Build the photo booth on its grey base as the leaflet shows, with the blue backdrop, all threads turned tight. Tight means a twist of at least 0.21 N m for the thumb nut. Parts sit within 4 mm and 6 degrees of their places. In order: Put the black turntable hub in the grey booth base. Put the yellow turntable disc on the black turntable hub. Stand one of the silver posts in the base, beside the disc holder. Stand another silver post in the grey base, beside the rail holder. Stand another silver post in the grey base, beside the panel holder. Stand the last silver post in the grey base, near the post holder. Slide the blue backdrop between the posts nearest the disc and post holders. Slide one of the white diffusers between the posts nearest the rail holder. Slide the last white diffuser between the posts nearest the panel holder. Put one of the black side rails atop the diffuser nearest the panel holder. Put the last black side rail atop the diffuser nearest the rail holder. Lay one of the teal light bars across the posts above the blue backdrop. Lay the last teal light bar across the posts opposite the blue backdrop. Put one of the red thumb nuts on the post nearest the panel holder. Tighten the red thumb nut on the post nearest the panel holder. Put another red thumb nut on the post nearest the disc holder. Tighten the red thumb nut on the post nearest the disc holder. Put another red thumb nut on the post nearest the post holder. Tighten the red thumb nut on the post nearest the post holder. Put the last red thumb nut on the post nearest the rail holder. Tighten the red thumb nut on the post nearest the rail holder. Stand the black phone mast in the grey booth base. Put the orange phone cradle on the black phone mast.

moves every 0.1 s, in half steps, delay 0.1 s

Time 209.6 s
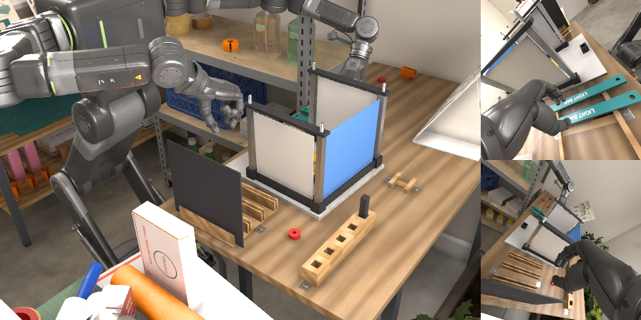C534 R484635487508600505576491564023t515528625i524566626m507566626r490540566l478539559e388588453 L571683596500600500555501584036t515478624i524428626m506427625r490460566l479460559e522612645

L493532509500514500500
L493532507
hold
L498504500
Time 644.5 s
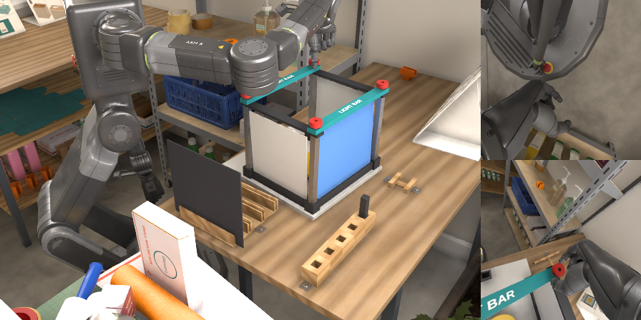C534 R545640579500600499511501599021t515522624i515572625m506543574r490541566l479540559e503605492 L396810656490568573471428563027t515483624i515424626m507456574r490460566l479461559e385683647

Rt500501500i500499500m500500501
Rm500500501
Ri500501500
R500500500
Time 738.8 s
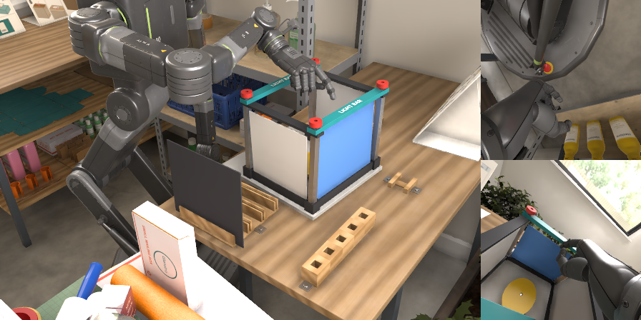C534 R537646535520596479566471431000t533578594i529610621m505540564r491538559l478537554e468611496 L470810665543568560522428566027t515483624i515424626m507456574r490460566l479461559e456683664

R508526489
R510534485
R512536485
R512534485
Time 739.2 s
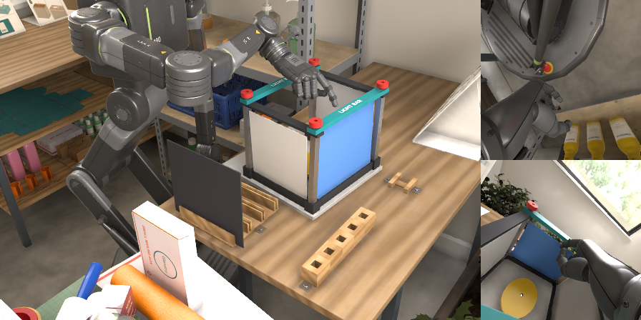C534 R538651533520596479566471431000t533578594i529610621m505540564r491538559l478537554e467612496 L470810665543568560522428566027t515483624i515424626m507456574r490460566l479461559e455683664

R512534485
R510534487
R510534487
R510532487
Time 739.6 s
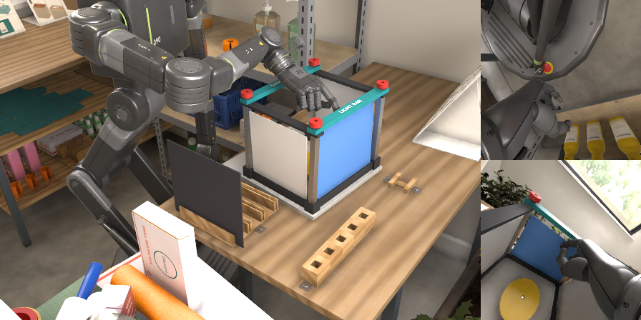C534 R541658531520596479566471431000t533578594i529610621m505540564r491538559l478537554e466615495 L470810665543568560522428566027t515483624i515424626m507456574r490460566l479461559e456683664

R510528489
R507518493
hold
hold
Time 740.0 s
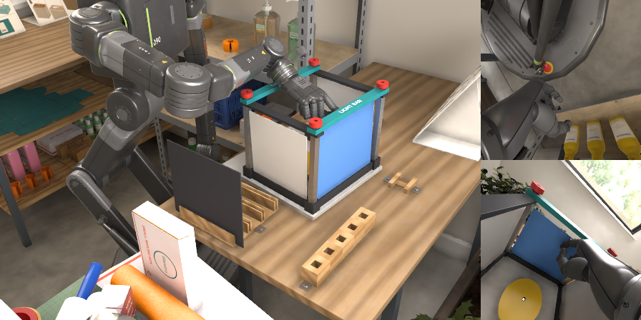C534 R542663529520596479566471430000t533578594i529610621m505540564r491538559l478537554e466618495 L470810665543568560522428566027t515483624i515424626m507456574r490460566l479461559e456683664

hold
R500498498500498502500
R505496495
R505496493
R505498493e502492500
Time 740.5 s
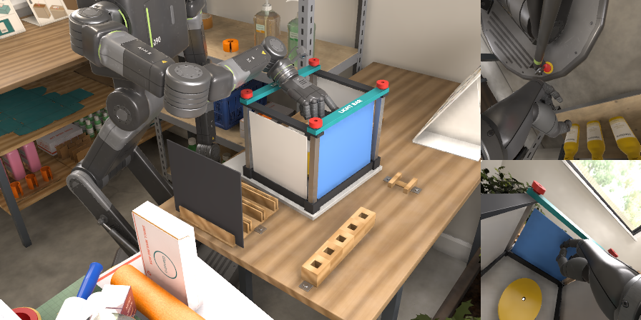C534 R543663529520596479567471431000t533578594i529610621m505540564r491538559l478537554e466618495 L470810665543568560522428566027t515483624i515424626m507456574r490460566l479461559e456683664

hold
R503498496
R502500498
hold
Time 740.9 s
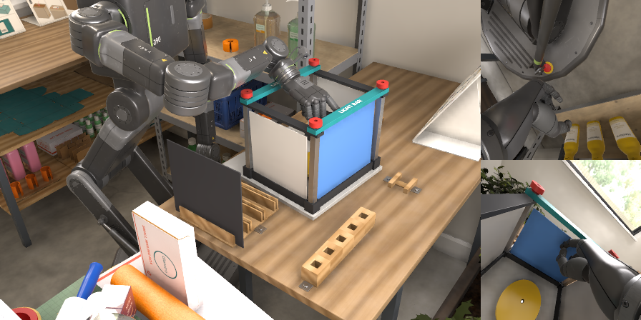C534 R543663528520596479566471431000t533578594i529610621m505540564r491538559l478537554e466617495 L470810665543568560522428566027t515483624i515424626m507456574r490460566l479461559e455683664

R502498498
hold
R502498498
R500500498
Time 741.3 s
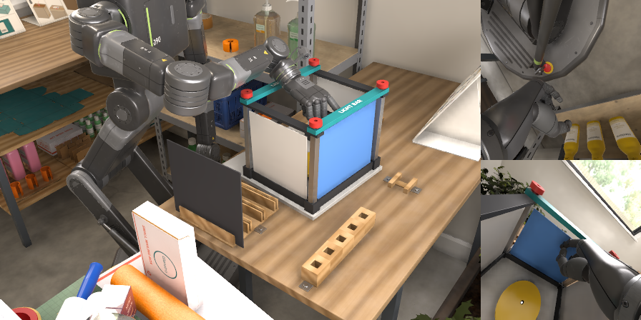C534 R544663528520596479567471431000t533578594i529610621m505540564r491538559l478537554e466617495 L470810665543568560522428566027t515483624i515424626m507456574r490460566l479461559e455683664

R501500496
hold
hold
R502498498
hold
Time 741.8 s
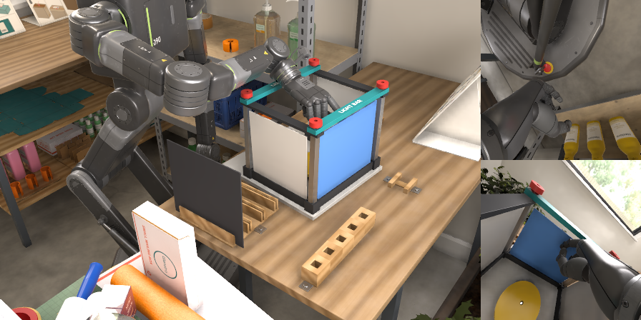C534 R544663527520596479567471431000t533578594i529610621m505540564r491538559l478537554e466617495 L470810665543568560522428566027t515483624i515424626m507456574r490460566l479461559e455683664

R502498498
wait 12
R498500500
hold
hold
R500498500
hold
hold
R498498500
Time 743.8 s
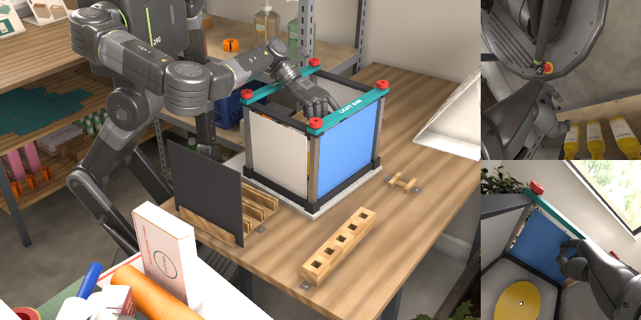C534 R544663527520596479567471431000t533578594i529610621m505540564r491538559l478537554e466617495 L470810665543568560522428566027t515483624i515424626m507456574r490460566l479461559e455683664

hold
R498500500
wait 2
R500498502
hold
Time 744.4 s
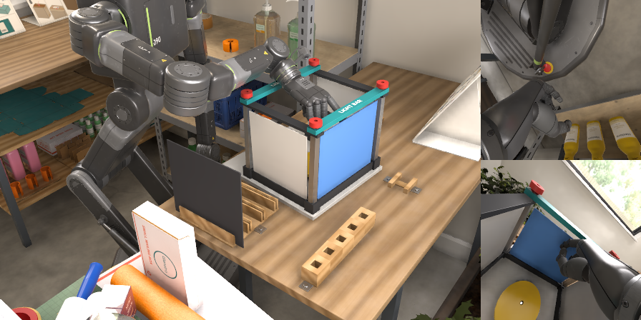C534 R544663527520596479566471431000t533578594i529610621m505540564r491538559l478537554e466617495 L470810665543568560522428566027t515483624i515424626m507456574r490460566l479461559e455683664

hold
hold
R491490507500502498500
R482478518
R477460523
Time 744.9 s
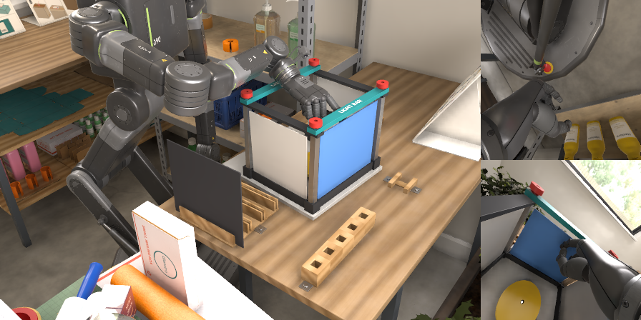C534 R543662529520596479566471431000t533578594i529610621m505540564r491538559l478537554e466617495 L470810665543568560522428566027t515483624i515424626m507456574r490460566l479461559e455683664

R477446521
R479438519e508466501
R479440519
R483448518
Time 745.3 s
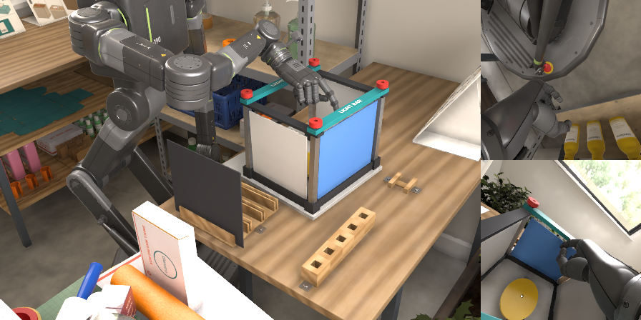C534 R539652533521596479566470431000t533578594i529610621m505540564r491538559l478537554e467614495 L470810665543568560522428566027t515483624i515424626m507456574r490460566l479461559e456683664

R488460513
R493478505
hold
hold
